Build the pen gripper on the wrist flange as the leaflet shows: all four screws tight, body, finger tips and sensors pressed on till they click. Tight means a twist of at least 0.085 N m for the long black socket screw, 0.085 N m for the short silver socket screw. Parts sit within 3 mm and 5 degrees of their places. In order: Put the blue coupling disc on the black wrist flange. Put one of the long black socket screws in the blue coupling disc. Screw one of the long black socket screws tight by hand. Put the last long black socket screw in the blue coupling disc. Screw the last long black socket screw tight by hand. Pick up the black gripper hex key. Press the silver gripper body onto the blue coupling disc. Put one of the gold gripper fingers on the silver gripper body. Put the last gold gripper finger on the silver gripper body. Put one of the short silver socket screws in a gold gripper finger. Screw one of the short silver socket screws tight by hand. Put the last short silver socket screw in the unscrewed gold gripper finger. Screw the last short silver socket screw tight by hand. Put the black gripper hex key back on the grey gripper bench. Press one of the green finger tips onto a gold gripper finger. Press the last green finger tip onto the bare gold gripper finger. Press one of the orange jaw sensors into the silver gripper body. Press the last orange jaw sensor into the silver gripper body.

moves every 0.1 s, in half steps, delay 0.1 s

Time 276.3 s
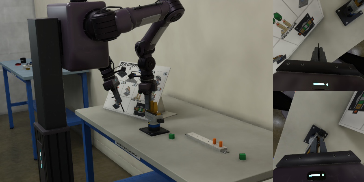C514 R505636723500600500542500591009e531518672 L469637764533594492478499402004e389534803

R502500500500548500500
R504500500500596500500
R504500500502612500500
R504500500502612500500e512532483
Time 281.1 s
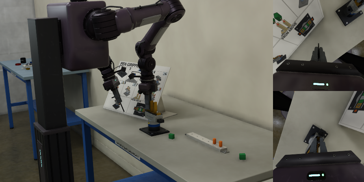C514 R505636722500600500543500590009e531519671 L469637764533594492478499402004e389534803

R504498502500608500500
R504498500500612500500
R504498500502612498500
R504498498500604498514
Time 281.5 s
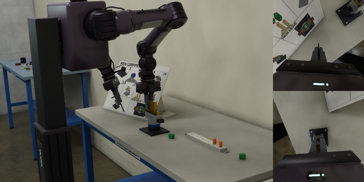C514 R506636723500600499594501534009e534526668 L469637764533594492478499402004e389534803

R502498498500564500507
R500498498500522500500
hold
R498500498500492500500
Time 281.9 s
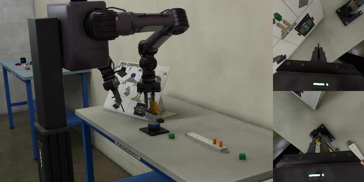C514 R507636723500600500599500484023e535530666 L469637764533594492478499402004e389534803

R496500496502452500500e495478510
R494498495502410500500
R494498495500390500500
R494498495500388500500
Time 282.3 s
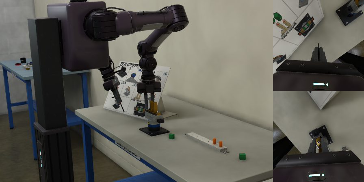C514 R506636723500600500600500509016e534526667 L469637764533594492478499402004e389534803

R495498493500388500500
R495498493500396500484
R499500494500436500500
R500500496500478500500
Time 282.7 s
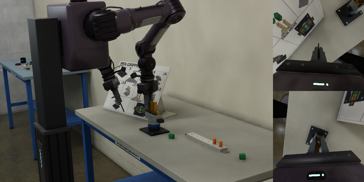C514 R505636723500600500559500581016e531519671 L469637764533594492478499402004e389534803

R498498498
hold
hold
R498498498500508500500
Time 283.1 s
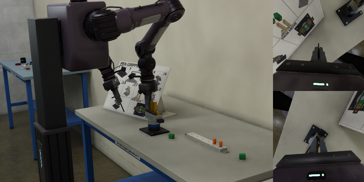C514 R505636722500600500542500591009e531518672 L469637764533594492478499402004e389534803

R500498500500548500500
R502498502500590500500
R504498502502608500500
R504498500502612500500
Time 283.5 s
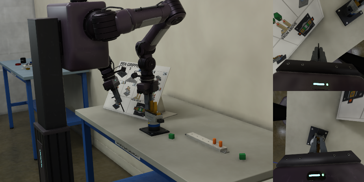C514 R505636723500600499564500577009e532522670 L469637764533594492478499402004e389534803

R504498500500612500500e510532485
R504498498500604500500
R502498498500566498500
hold
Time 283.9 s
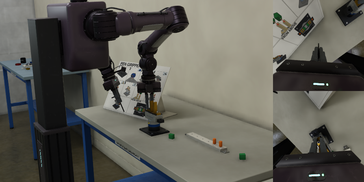C514 R507636723500600500600500494009e535529666 L469637764533594492478499402004e389534803

R500498498
hold
R500498498500500500515
R500498498500500500507
hold
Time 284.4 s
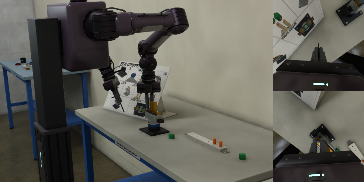C514 R507636723500600499599500484009e535530666 L469637764533594492478499402004e389534803

hold
hold
hold
R498498498502492500500
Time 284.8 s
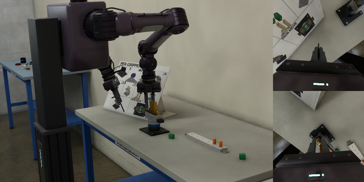C514 R507636723500600499599500484018e535530666 L469637764533594492478499402004e389534803

R496498498502452500500
R494500495500410500500
R492500495500392500500
R494498495500388500500e486460523
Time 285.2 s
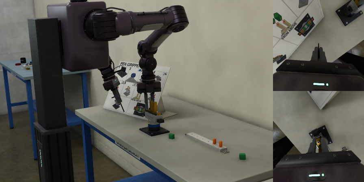C514 R507636723500600500600500510016e534527667 L469637764533594492478499402004e389534803

R495498493500388500500
R495498493500396500484
R496500496500436500500
R500498496500478500500
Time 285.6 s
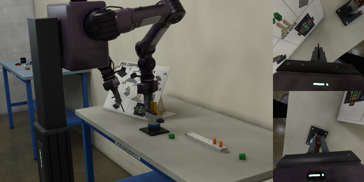C514 R505636723500600500551500586016e531519672 L469637764533594492478499402004e389534803

hold
hold
R498500498
R498500498500508500500
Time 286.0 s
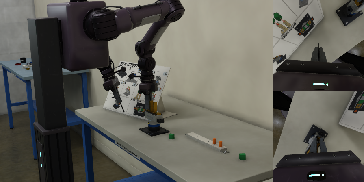C514 R505636722500600500542500591009e531518672 L469637764533594492478499402004e389534803

R500500500500548500500
R502500502502590500500
R504500502502608500500
R504500500500612500500
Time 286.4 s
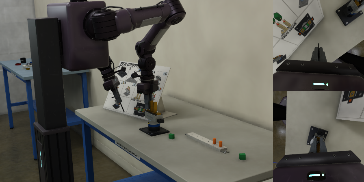C514 R505636723501600499564500577009e532521670 L469637764533594492478499402004e389534803

R504500500500614500500
R504500498502604500514
R502500498502564500507
R500500498500522500500
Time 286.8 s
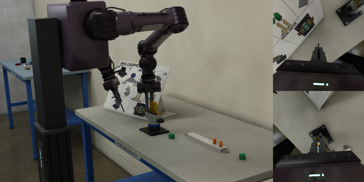C514 R507636723500600500600500494009e535530666 L469637764533594492478499402004e389534803

hold
hold
R500500498
R500498498500492500500e497492506
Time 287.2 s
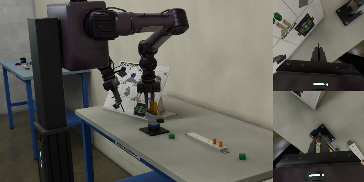C514 R507636723500600500599500484016e535531665 L469637764533594492478499402004e389534803

R496498496500452500500e497476512
R492498495502410500500
R492498497502390500500
R494498495500388500500
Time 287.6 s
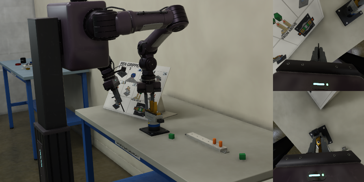C514 R506636723500600500598500520016e534527667 L469637764533594492478499402004e389534803

R495498493500388500500
R497500494500396500484
R499500494500436500500
R498498496500478500500
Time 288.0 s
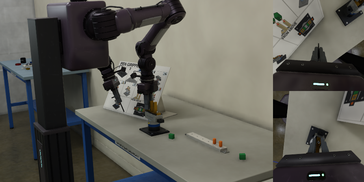C514 R505636723500600500559500581016e531519671 L469637764533594492478499402004e389534803

hold
R500498498502508500500
R500498500500548500500
R502498502500592500500
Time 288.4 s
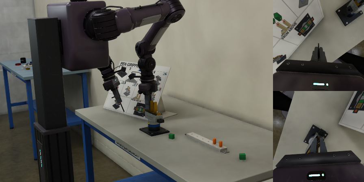C514 R505636722500600500544500590009e531519671 L469637764533594492478499402004e389534803

R504498502500610500500
R504498500500612500500e512532483
R504498500502612498500
R504498498500604498515
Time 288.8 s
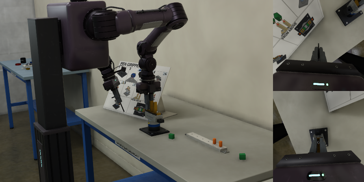C514 R506636723500600499594501534009e534526668 L469637764533594492478499402004e389534803

R502498498500564500507
hold
R500498498
R498498498500492500500
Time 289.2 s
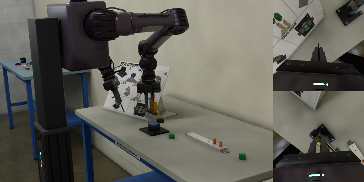C514 R507636723500600500599500484022e535530666 L469637764533594492478499402004e389534803

R496498498500452500500
R494500495500410500500
R494500495502392500500e490462517
R494498495502388500500
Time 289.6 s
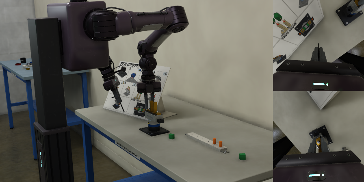C514 R506636723500600499598500520016e534527667 L469637764533594492478499402004e389534803

R495498493500388500500
R495498493500396500485
R497498494500434500500
hold
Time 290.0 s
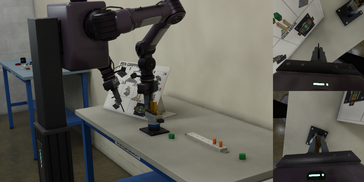C514 R505636723500600500551500586016e531519671 L469637764533594492478499402004e389534803

hold
hold
hold
R500500498500508500500
